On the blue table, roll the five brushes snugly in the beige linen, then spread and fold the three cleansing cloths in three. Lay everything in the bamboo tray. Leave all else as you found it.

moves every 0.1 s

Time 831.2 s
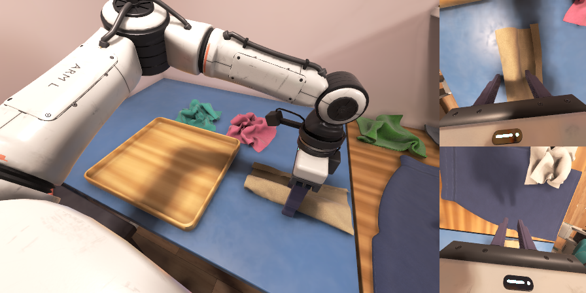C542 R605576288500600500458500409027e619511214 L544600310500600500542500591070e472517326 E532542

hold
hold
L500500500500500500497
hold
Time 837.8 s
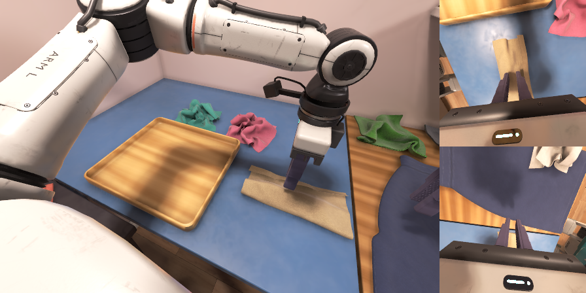C542 R592579295500600499458499409016e615511224 L541588314500600499542500591020e467512325 E532542

R466510520498500501500e484500529 L491501512498500502500
R466511520498500501500e483503529 L491502513498500501488
R466511519498500502500e482504528 L491502514498500501500
R468511518499500502496e482505526 L491504513498500501500
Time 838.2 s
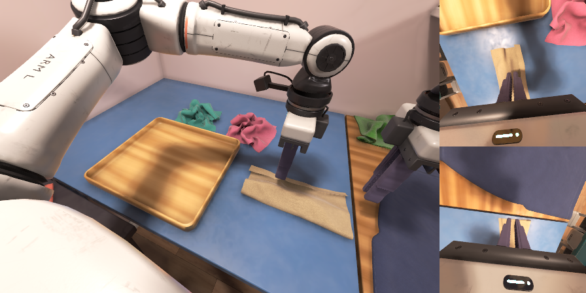C542 R577584303498600495458495409011e607511237 L537588320498600496542504591006e464513327 E532542

R472512516499500501500 L492505511498500501500
R477513513 L494506508
R484514509 L496508505
R491514505500500501500 L498510503500500501503
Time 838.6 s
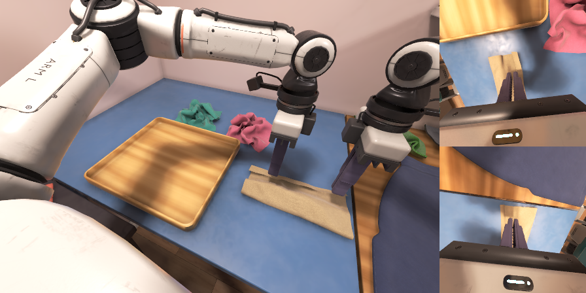C542 R567590309497600494458493409004e600514245 L535591324498600494542506591006e462516328 E532542

R495513502 L499511501500500501503
R497512501500500500500 L500511500500500500503
R499510501 L500509500500500500503
R499509501 L500509500500500500503
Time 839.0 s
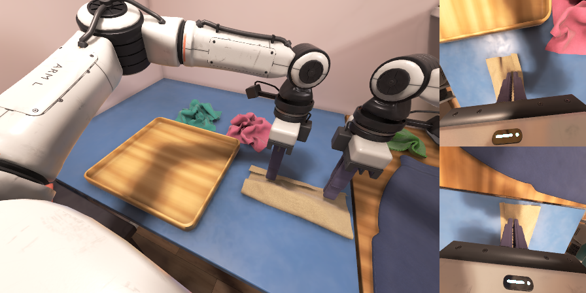C542 R565595310497600494458493410004e600517247 L534595324497600494542507591006e462518329 E532542

R500508500 L501509500500500500503
R500508500e500500500 L500508500
R501507500 L500507500
R500506500 L500507500
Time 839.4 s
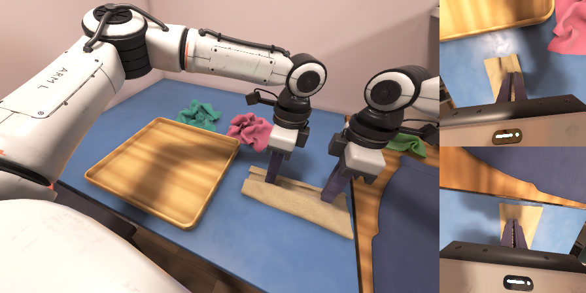C542 R565599310497600494458493410004e600518248 L534599324497600494542507591008e463520329 E532542

R500505500 L500505500500500500497
R500504500 L500503500
L500502500
L500502500
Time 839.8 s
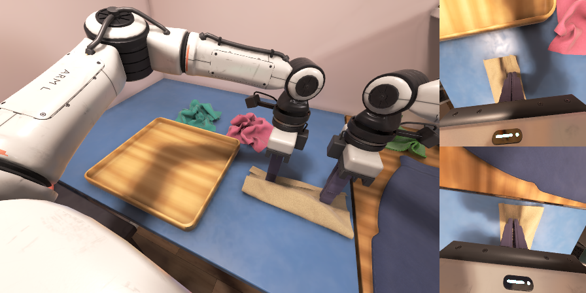C542 R565600310497600494458493410003e600519248 L535601324497600494542507591000e463521329 E532542

R500502499 L500502500500500500506
hold
hold
hold
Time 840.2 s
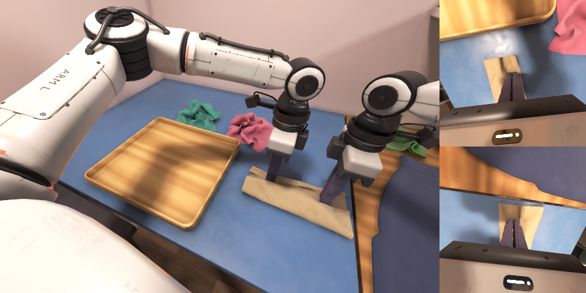C542 R565601310497600494458493410004e600519248 L535600324497600494542507591002e463521329 E532542

hold
hold
R500501500500500500518 L500502500499500500519
hold
hold
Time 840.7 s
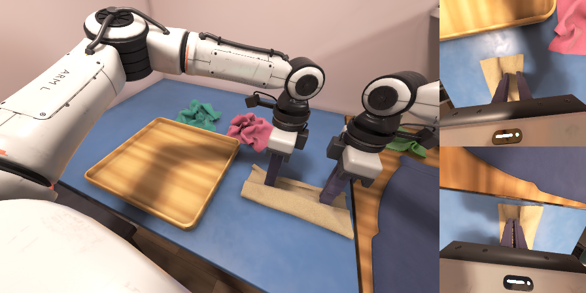C542 R565601310497600494458493410004e600519248 L535600324497600494542507591021e463521329 E532542

L500503500500500500500
hold
hold
hold
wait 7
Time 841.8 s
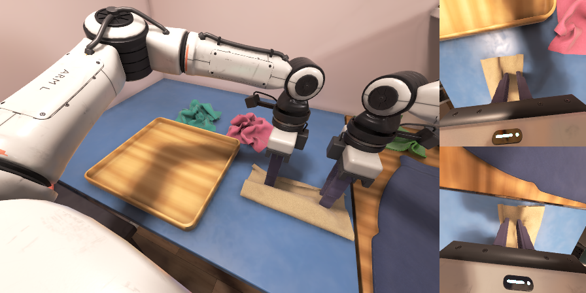C542 R565601310497600494458493409021e600519248 L535600324497600494542507591021e462521330 E532542

hold
hold
hold
hold
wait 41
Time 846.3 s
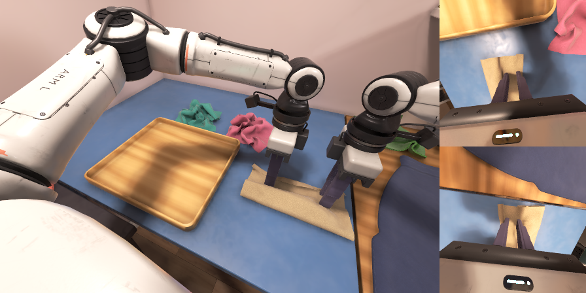C542 R565601310497600494458493409021e600519248 L535600324497600494542507591021e462521330 E532542

R501498500 L499500500e500496499
R501494501 L499496500
R500490501 L500491500
R500487500 L500486500
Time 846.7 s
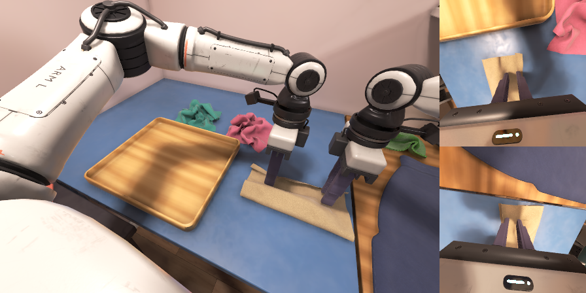C542 R565597310497600494458493409022e600518248 L534598324497600494542507591021e462519329 E532542

R501485499501500501500 L498485500
R502484496502500502532 L496485499500500499524
R504486490504500504500 L490485496501500496500
R506488486506500506540 L484487494501500495540
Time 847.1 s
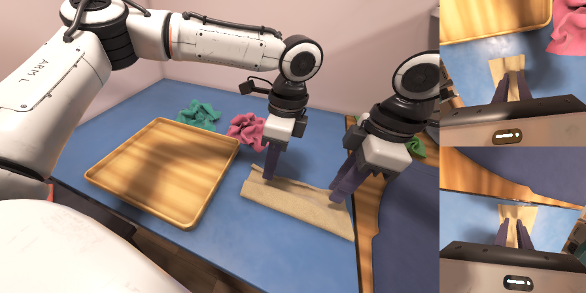C542 R567591307493600499458496409022e604516243 L531591323501600495542504591022e457516329 E532542

R507491482507500507540e526497466 L480491492501500495540
R507496480507501508540e526501463 L479496490501500495537
R504501481505501508531e522506468 L480501489501500496500
R501505484504500506500 L484506489
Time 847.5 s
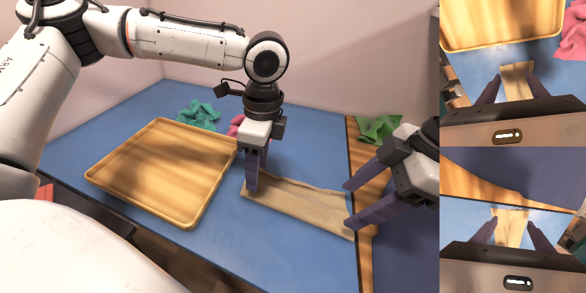C542 R569590299481598509458500409084e615516228 L522590319508600497542499591068e444515329 E532542

R499509488502499504500 L489509492
R499510492501500503500 L493510494e495501500
R499510496 L496511497e498501500
R500510498 L498511498
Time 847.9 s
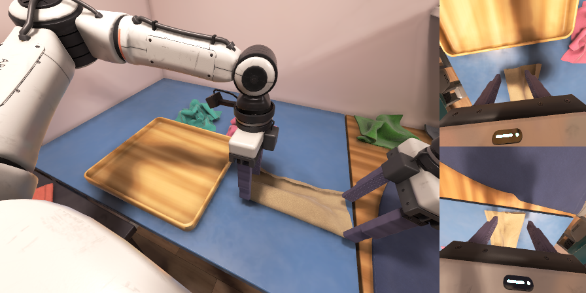C542 R569594296478597511458500409084e618519223 L520594316508600497542500591068e441516329 E532542

R500510499 L499511499
R500510500 L500511500
R500510500 L500510500
R500509500 L500509500
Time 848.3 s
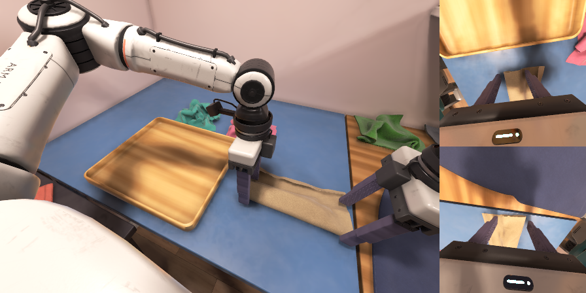C542 R569598296478597510458500409084e619521223 L519599316507600496542500591068e441518330 E532542

R500506500 L500507500
R500504500 L500504500
L500502500
hold
hold
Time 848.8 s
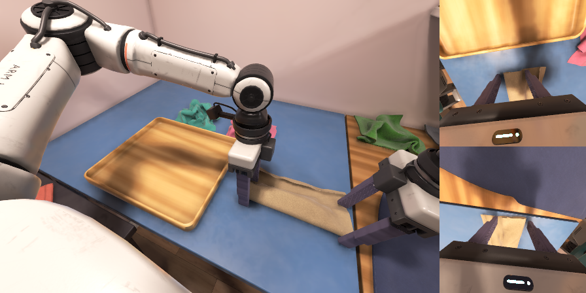C542 R569600296478597510458500409084e619522223 L520600316508600497542500591068e441519330 E532542

hold
R500500501500500500497 L500501500500500500497
hold
R499501500
R499501500500500500497
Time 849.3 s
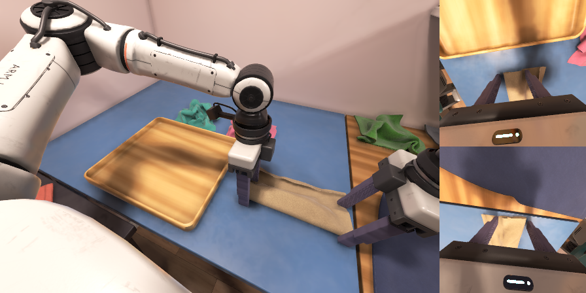C542 R568600296478597510458500409079e619522224 L520600316508600497542499591065e441519330 E532542

hold
R500500500 L500501500499500500497
R500500500500500500497
R499500500 L501501500500500500497
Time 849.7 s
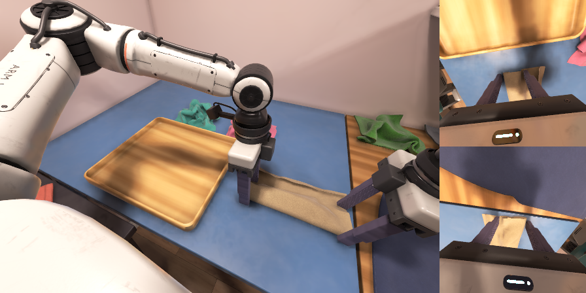C542 R568600296478597510458500409076e619522224 L520600316508600497542500591059e441519330 E532542

R499500500500500500497
R499500500 L501501500499500500497
R499500500500500500497
L500501500500500500497
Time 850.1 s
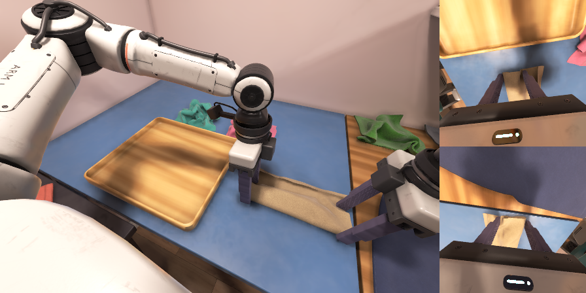C542 R568600296478597510458500409070e619522224 L520600316508600496542500591053e442519330 E532542

R499501500500500500497
L500501499500500500497
R500500500500500500497
L500501500499500500497
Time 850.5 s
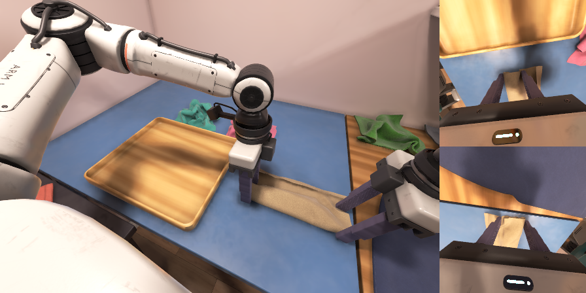C542 R568600296478597511458500409064e619522224 L520600316508600497542499591048e442519330 E532542

R500500500500500500497
L500501500500500501497
R500501500500500500497
L500501500500500500497
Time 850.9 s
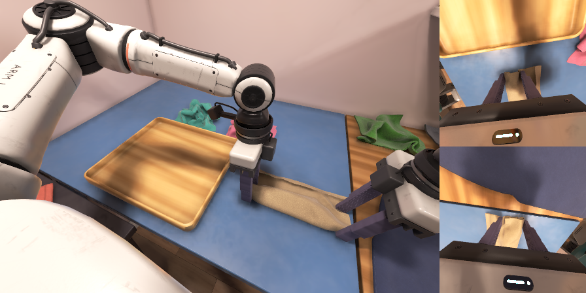C542 R568600296478597511458501409058e618522224 L520600316508600497542500591042e442519330 E532542

R500500500499499500497
L500501499499500500497
R500501500500500501497
L500501500500500500497
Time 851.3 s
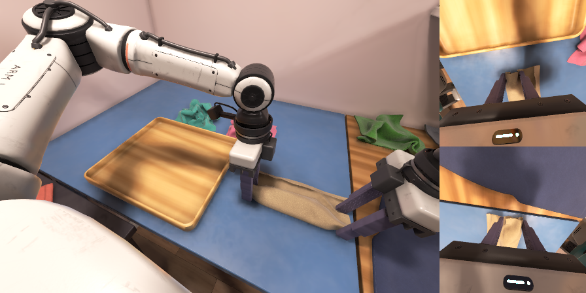C542 R568600296478597510458500409052e619522224 L520600316508600496542500591036e442519330 E532542

R500500499500500500497
L500501500500500500497
R500501500500500500497
L500501500500500500497
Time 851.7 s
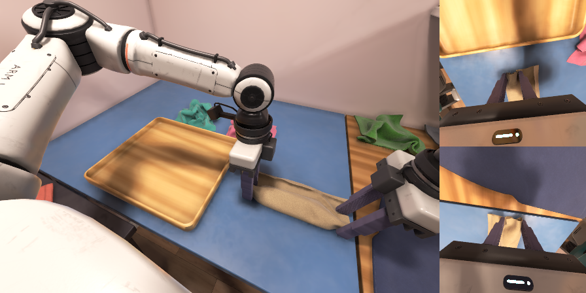C542 R568600296478597510458500409046e619522224 L520600316508600497542499591030e442519330 E532542

R500500500500500500497
L499501500499500501497
R500500500500500500497
L500501500500500500497
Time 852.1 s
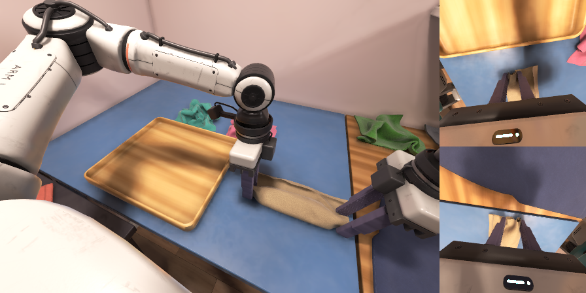C542 R568600295478597510458500409040e619522224 L520600316508600496542500591024e442519330 E532542

R500500501500500500497
L500501499500500500497
R500501500500500500497
L500501500500500500497
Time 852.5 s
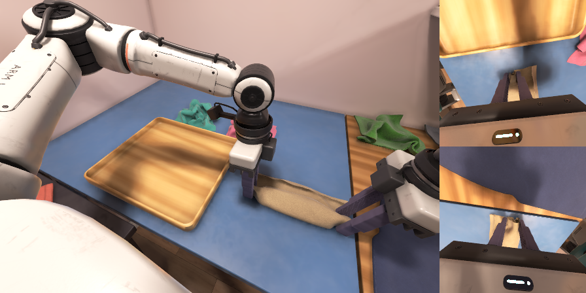C542 R568600296478597511458500409034e619522224 L520600316508600497542500591019e442519330 E532542

R500500500500500500497
L500501500499500500497
R500500500499500500497
L500502500500500500497
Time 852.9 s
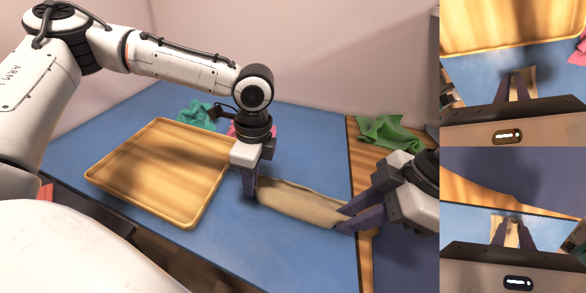C542 R568600296478597510458500409028e619522224 L520600316508600496542500591013e442519330 E532542

R500501500500500500497
Re500497499 L499501500500500501497
R500500500500501500497
L500502500500500500497
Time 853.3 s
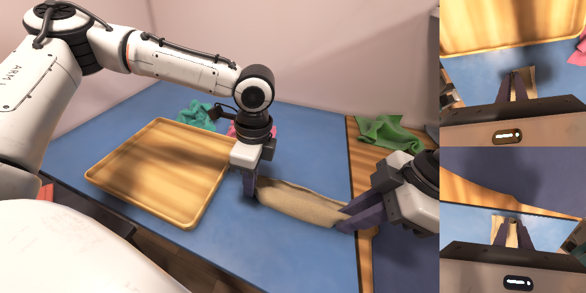C542 R568600296478597510458500409022e618522224 L520600316508600497542500591007e442519330 E532542

R500500500500500500497
hold
R500501500500500500497
hold
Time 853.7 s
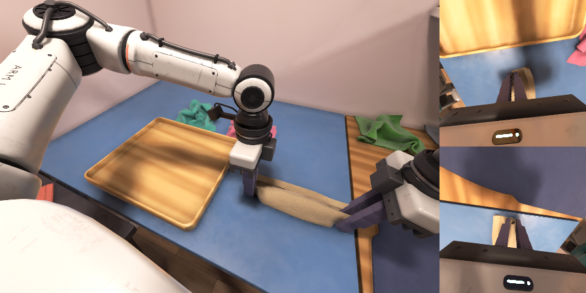C542 R568600296478597510458500409016e618522224 L520600316508600497542500591007e442519330 E532542

R500500500500500500497
hold
R500500500500500500497
hold
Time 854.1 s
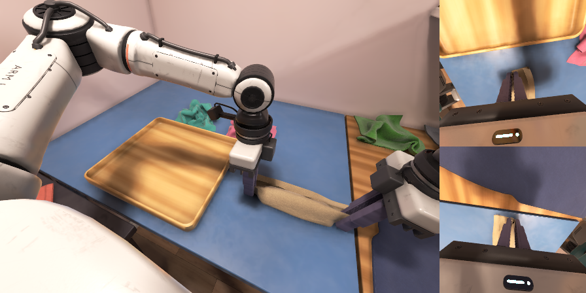C542 R568600296478597510458500409011e618522224 L520600316508600497542500591007e442519330 E532542

R500501501500500500497
hold
R500501500500500500497
hold
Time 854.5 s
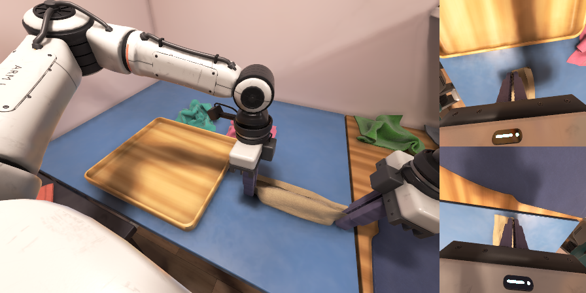C542 R567600296478597511458500409005e618522224 L520600316508600497542499591007e442519330 E532542

R501501500
hold
hold
R500501500500500500507
